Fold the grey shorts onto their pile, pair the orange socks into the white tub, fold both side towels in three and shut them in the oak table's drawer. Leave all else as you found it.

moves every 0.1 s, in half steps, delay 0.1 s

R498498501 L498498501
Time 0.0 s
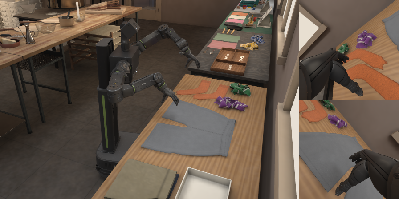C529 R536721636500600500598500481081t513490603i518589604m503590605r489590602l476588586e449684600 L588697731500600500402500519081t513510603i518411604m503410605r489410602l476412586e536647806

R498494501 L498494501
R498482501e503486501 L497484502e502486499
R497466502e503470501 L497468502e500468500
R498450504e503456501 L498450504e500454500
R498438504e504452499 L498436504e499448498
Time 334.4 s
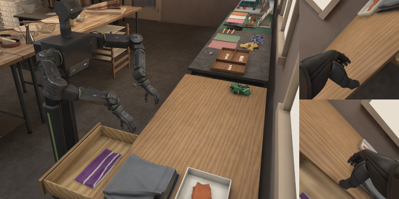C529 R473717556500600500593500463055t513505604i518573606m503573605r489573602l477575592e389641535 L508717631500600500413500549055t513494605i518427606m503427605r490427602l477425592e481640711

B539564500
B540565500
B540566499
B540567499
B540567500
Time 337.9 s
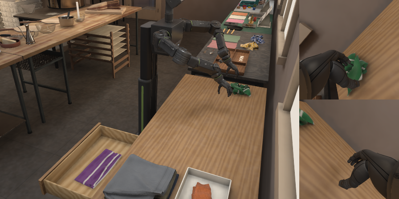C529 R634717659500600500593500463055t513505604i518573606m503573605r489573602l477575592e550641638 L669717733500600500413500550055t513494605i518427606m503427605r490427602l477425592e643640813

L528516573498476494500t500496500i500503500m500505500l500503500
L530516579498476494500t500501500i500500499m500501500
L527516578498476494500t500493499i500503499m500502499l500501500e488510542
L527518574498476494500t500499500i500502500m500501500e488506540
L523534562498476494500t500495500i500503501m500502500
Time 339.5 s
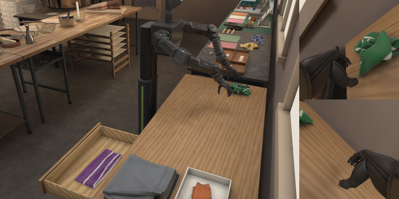C529 R634717659500600500593500463055t513505604i518573606m503573605r489573602l477575592e550641638 L682734759509600498402509517043t513489604i517433605m503432605r490432602l477430592e639651825

L514540488502500511500e507512461
L514542488502500511500
L510546490
L506544491
L501530494
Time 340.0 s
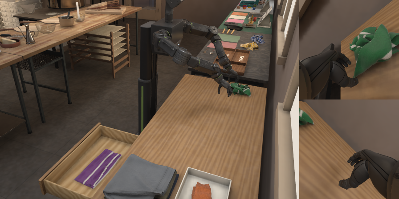C529 R634717659500600500593500463055t513505604i518573606m503573605r489573602l477575592e550641638 L684742756502600500401502517043t513489604i517433605m503432605r490432602l477430592e640654819

L499514498
hold
L498500501
hold
L498500501
L498504501
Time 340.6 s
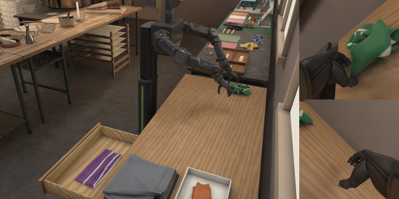C529 R634717659500600500593500463055t513505604i518573606m503573605r489573602l477575592e550641638 L685746756502600500401502517043t513489604i517433605m503432605r490432602l477430592e639656816

L498508501498502501500
L498510501
hold
L498504501
L498504501
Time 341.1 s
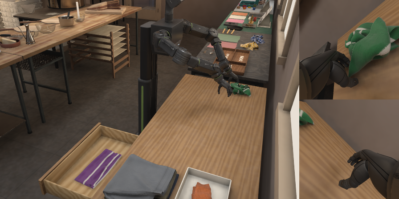C529 R634717659500600500593500463055t513505604i518573606m503573605r489573602l477575592e550641638 L685748756501600499402501518044t513489604i517433605m503432605r490432602l477430592e639657816

hold
hold
hold
Lt500495500i500505500m500505500r500505500l500504500
hold
L498502501i500505500m500505500r500505500
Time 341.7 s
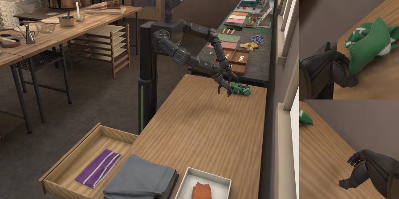C529 R634717659500600500593500463055t513505604i518573606m503573605r489573602l477575592e550641638 L685748755501600499402501518041t513489604i517435605m503434605r490434602l477433592e639657816

Li500504500m500505500r500505500l500504500
Lt500495500i500504500m500505500r500505500
Lt500498500i500504500m500505500r500505500l500504500
Lt500499500i500504500m500505500r500505500l500504500
Li500504500m500505500r500505500l500504500
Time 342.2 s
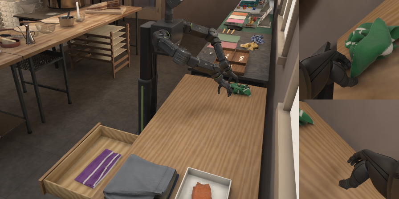C529 R634717659500600500593500463055t513505604i518573606m503573605r489573602l477575592e550641638 L685748755501600499402501518034t512488604i517442605m503442605r490442602l477438592e639657816

Lt500499500i500504500m500505500r500505500l500505500
Li500504500m500505500r500505500l500505500
Li500504500m500505500r500505500l500506500
Li500504500m500505500r500505500l500506500
Li500504500m500505500r500505500l501506500
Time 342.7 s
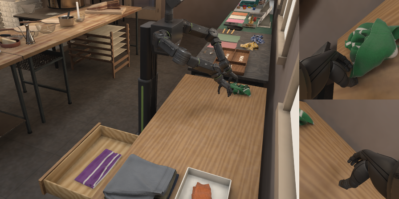C529 R634717659500600500593500463055t513505604i518573606m503573605r489573602l477575592e550641638 L685748755501600499402501518027t512489604i517448605m503450605r490450602l476446592e639657816

Li500504500m500505500r500505500l501506500
Li500505500m500505500r500505500l500506500
Li500505500m500505500r500505500l500506500
Li500505500m500505500r500505500l500506500
Li500505500m500505500r500505500l500506499
